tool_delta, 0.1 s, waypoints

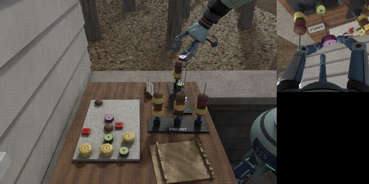R 199 414 908, -53 85 -2, -62 -40 -67, 46, tips 0 -9 147, 41 24 147, -33 19 147. Base. Camera 656, -1 57 82, 100 1 0

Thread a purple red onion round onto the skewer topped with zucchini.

R505494512499500499485t500501499i496497500m500500500 B501500500
